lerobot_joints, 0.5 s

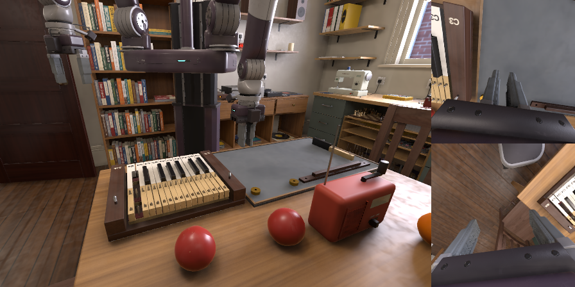R joints 6 13 24 122 0 21 -6, 347 -220 296, 0 0 -100, 0 100 0, 94. L joints 36 37 48 108 -2 -13 5, 249 320 109, 0 -1 -100, -62 78 -1, 17. Torso joints 826. Base. Camera 861 391 341, -90 -25 -36, -27 96 1
{"right_j1.pos": 6.3, "right_j2.pos": 13.2, "right_j3.pos": 23.6, "right_j4.pos": 122.4, "right_j5.pos": 0.1, "right_j6.pos": 20.9, "right_j7.pos": -6.4, "right_grip.pos": 100, "left_j1.pos": 35.5, "left_j2.pos": 37.5, "left_j3.pos": 47.8, "left_j4.pos": 108.1, "left_j5.pos": -2.4, "left_j6.pos": -13.3, "left_j7.pos": 5.4, "left_grip.pos": 18, "t1.pos": 826.3, "forward.pos": 0.0, "left.pos": 0.0, "turn_left.pos": 0.0}

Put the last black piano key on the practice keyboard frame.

{"right_j1.pos": 6.2, "right_j2.pos": 13.3, "right_j3.pos": 23.5, "right_j4.pos": 122.3, "right_j5.pos": -0.2, "right_j6.pos": 20.9, "right_j7.pos": -6.1, "right_grip.pos": 100, "left_j1.pos": 66.3, "left_j2.pos": 38.6, "left_j3.pos": 45.8, "left_j4.pos": 105.5, "left_j5.pos": 0.6, "left_j6.pos": -9.8, "left_j7.pos": -28.3, "left_grip.pos": 18, "t1.pos": 826.3, "forward.pos": 0.0, "left.pos": 0.0, "turn_left.pos": 0.0}
